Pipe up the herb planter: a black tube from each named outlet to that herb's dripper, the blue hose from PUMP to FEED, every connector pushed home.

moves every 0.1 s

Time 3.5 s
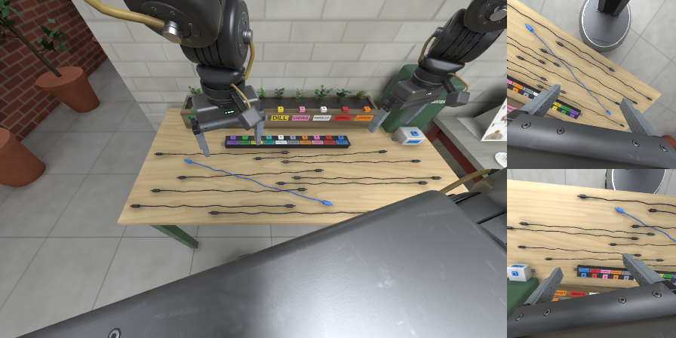C556 R599585347500600500405500469110e632500297 L488574317500600500405500469110e440476279

L500500500500500500460
L492503499501496501460
L480508498502489503460
L465513496503481505460
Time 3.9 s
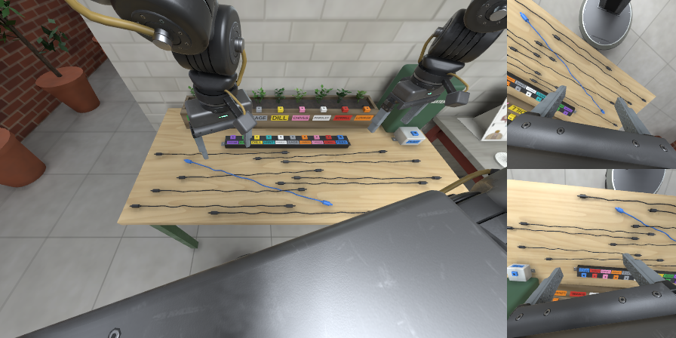C556 R599585347500600500405500469110e632500297 L482576316497600502409498459083e438476279

L453518495503474507460
L446520494504470509460
L445521493504469509461
L446520493505469509500e485505504
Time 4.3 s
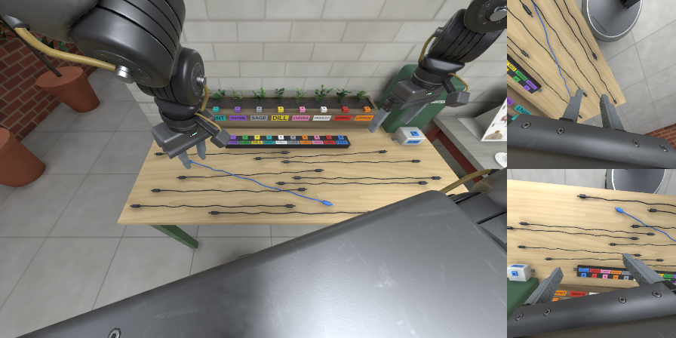C556 R599585347500600500405500469110e632500297 L460585313484599503436492424025e430478281

L446521493505469509500e486506505
L447520492504470509500e486508507
L445521492504470509500e481513510
L446521492504470509500e470523515
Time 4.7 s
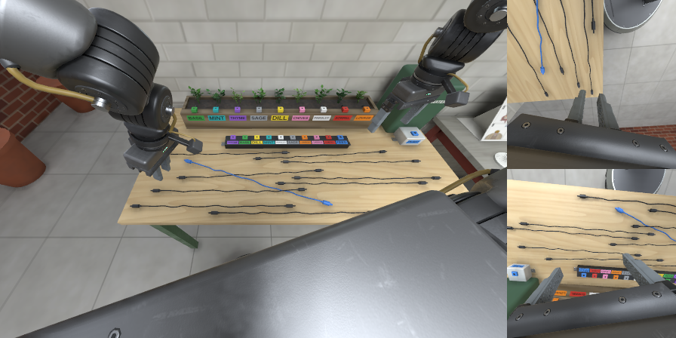C556 R599585348500600500405500469110e632500297 L440593311472596500471491405022e422482284

L446520492505469509500e460531517
L446520492505469509500e457535515
L447521492504470509500e462532511
L456518493503476507500
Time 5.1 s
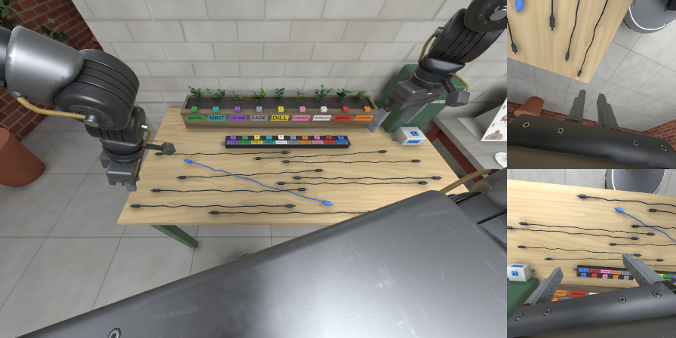C556 R599585347500600500405500469110e632500297 L415603306461592489522498402022e405495290

L471511495502486504500
L484505497501494502500
L493502499
L497501500
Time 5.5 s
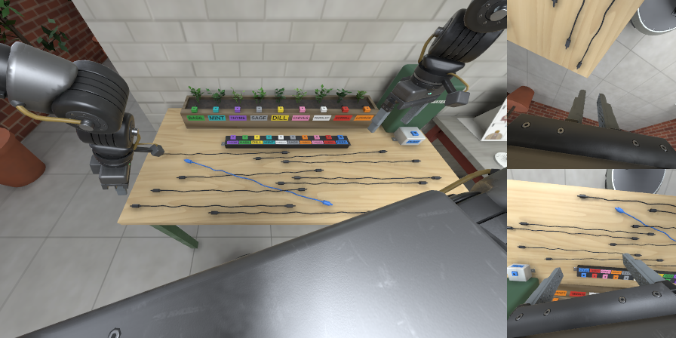C556 R599585348500600500405500469110e632500297 L408605306460591487530500405022e400499290

L499500500500500501500
hold
hold
hold
hold
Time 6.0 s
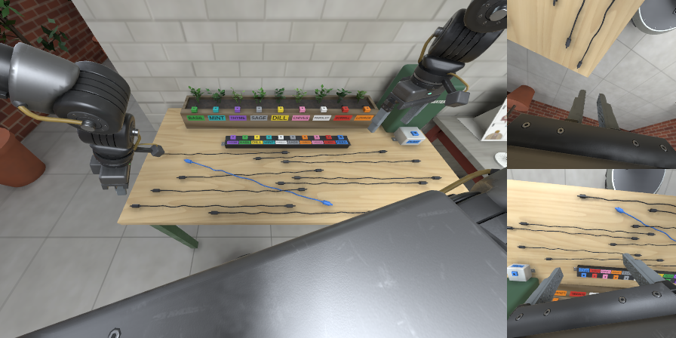C556 R599585347500600500405500469110e632500297 L408605305459590487531500405022e400499290

R499500499500499501500
R499502498500497502500
R500504497500495503500
R500505497500493505500e506505495
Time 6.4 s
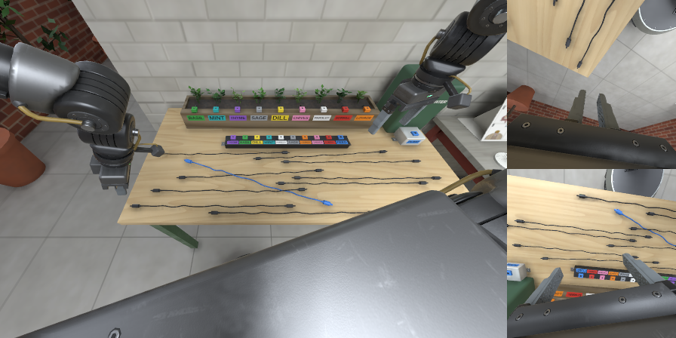C556 R599586347496600500407497464110e634502296 L408605306459590487530500405022e400499290

R499506496500491506500e507506494
R497508495500489507500e509510493
R495510494500486509500e511514492
R494511494501484511500e513517491
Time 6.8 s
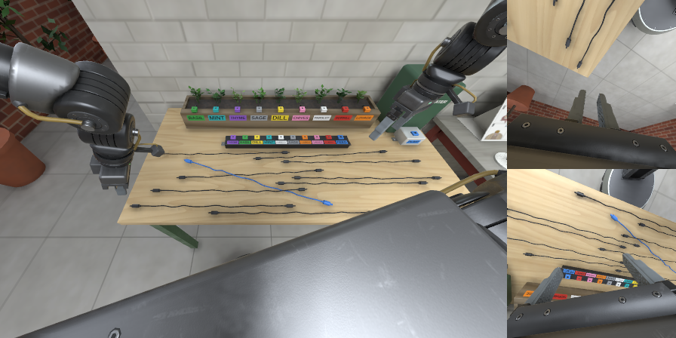C556 R598590345485599498416486448110e638506293 L408605306459590487530500405022e400499290

R492512494502482512500e514519491 L500500500
R489513494504480513500e514522491
R486514494505478514500e514524492
R483514494507476516500e513527493
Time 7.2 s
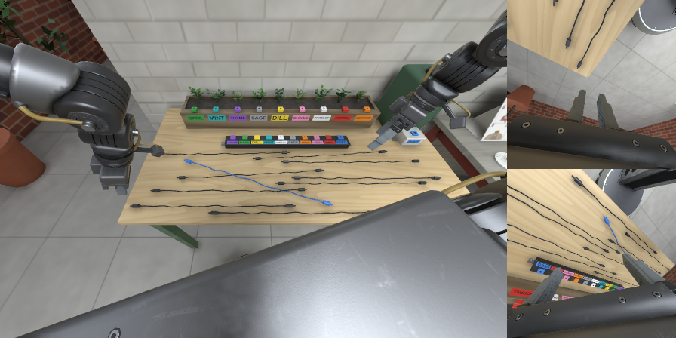C556 R593596342466594496440475424110e643515290 L408605306459590487530500405022e400499290

R478515495509474518500
R475514495511473518500
R471514495513471519500e509535500
R466515495515471520500e508542503
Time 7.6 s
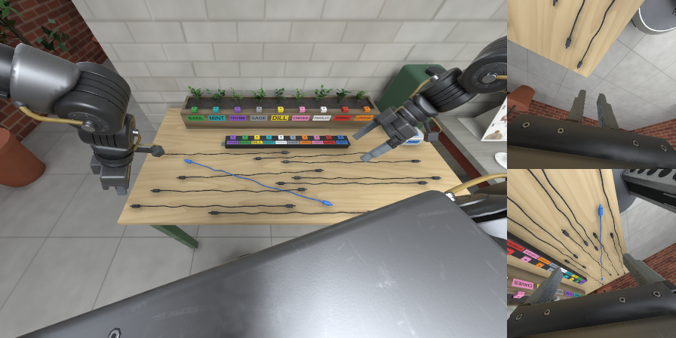C556 R581602340444582493483479404110e648529288 L408605306459590487530500405022e400499290

R460518494517470521500e504546508
R454520493518469520500e499548516
R451519492519469518500e493549521
R447517490519469517500e488546528
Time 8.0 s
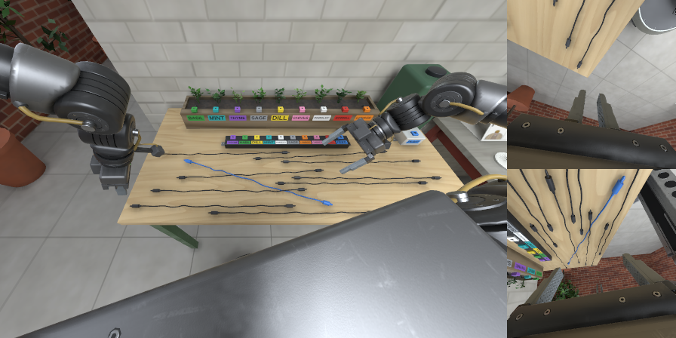C556 R561610336427566482530508405110e648550295 L408605306459590487530500405022e400499290

R442514488520468517500e481540534
R438509486522465517500e474533540
R438507483524463517500e468529544
R443504482524464516500e464520545
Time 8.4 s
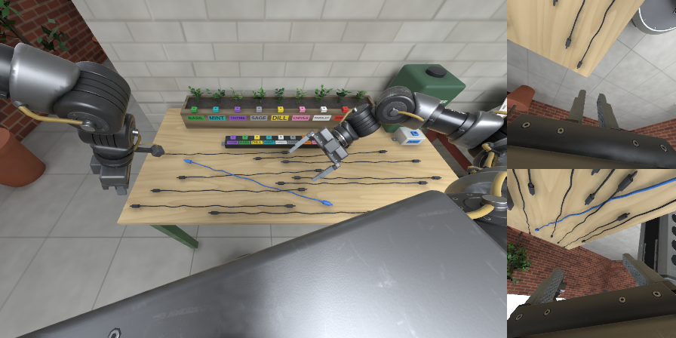C556 R536614330426557463565546440110e637565311 L408605306459590487530500405022e400499290

R446501479525463515500e459511547
R450499478525462515500e455502547
R457499478525461514500e453491545
R464501479525461512500e451482542
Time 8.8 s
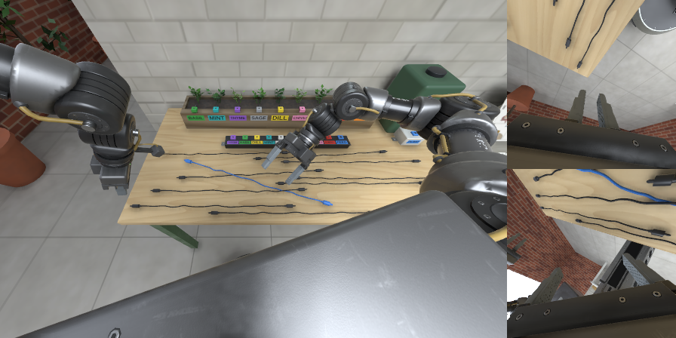C556 R516614321440559446569572503110e618566331 L408605306459590487530500405022e400499290

R472501480525461511500e450475538
R480502483524462509500e450470533
R488503488522463507500e451463527
R495504492521463506500e453458522
